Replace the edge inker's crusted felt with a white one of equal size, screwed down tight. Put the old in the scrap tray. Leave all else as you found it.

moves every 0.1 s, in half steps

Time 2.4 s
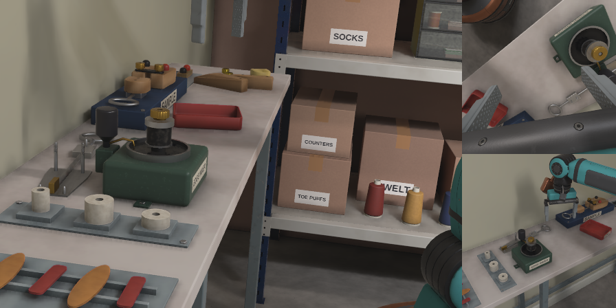C517 R498544548500600500446500416110

R503498500
R495500491500506500500
R482506478500514500500
R465512462500524500500
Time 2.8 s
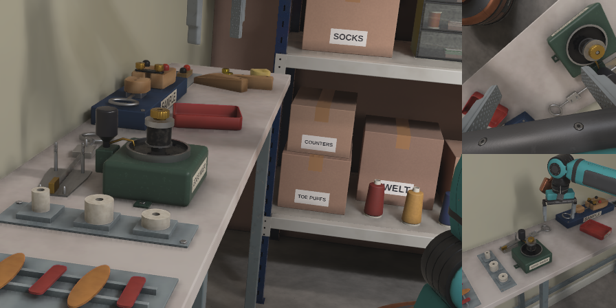C517 R496544546500600500442500418110

R450516446500534500460
R441518437500540500460
R439520431499542501460
R439526434499542501474
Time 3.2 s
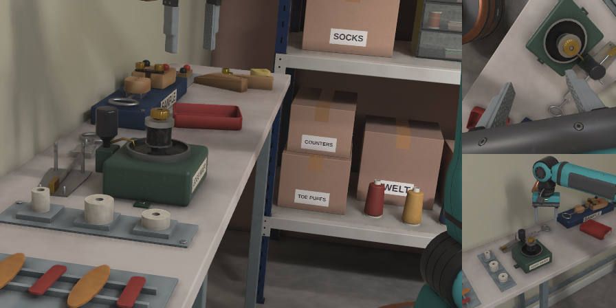C517 R486548536500600500425500434060

R440532436499542501500
R452536449500538500500
R469538464500530500500
R485530481500520500500
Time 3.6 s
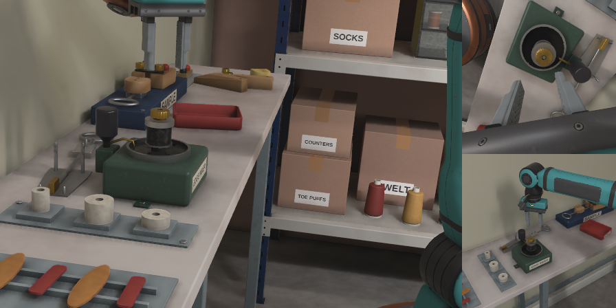C517 R478554528500600500414500449044

R496516493
hold
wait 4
R504496502
R507494502
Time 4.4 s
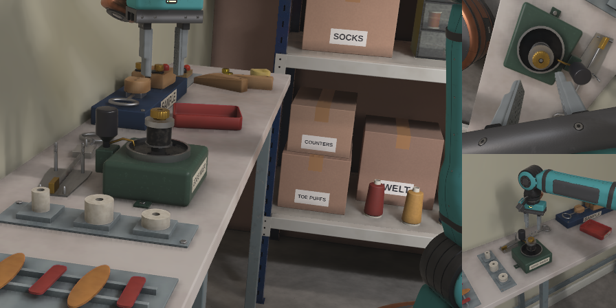C517 R477556527500600500412500453044

hold
hold
hold
hold
R502512496500512500500
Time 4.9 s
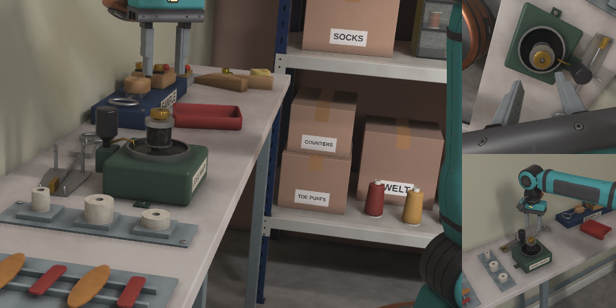C517 R478556527500600500411500454044

R502528493500524500500
R500544489500534500500
R502550487500540500500
R502550487500542503500
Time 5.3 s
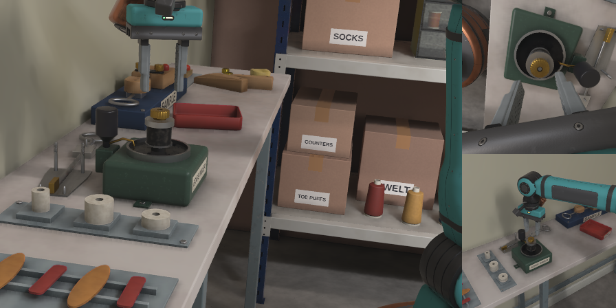C517 R477562526500600500405500469044

R502550487500540503500
R502546490500528500500
R502540496500516500500
R501524499
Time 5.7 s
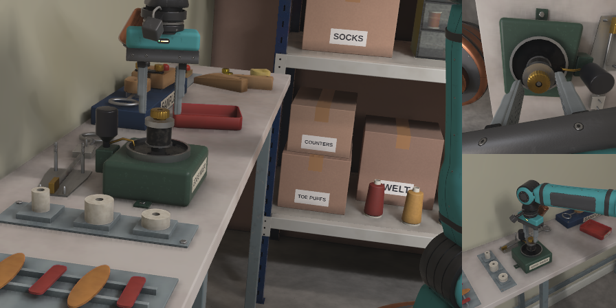C517 R477571524500600500401500487044

R503510500
hold
R503498500500500500460
R503498500500500500460
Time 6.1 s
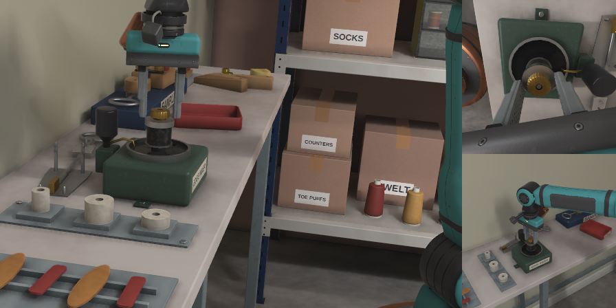C517 R477573524500600500401500488032

R503498500500500500460
R503498500500500500490
R503498500500500500490
R503498500500500500490
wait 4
R501496501500456500500
R501496501500412500500
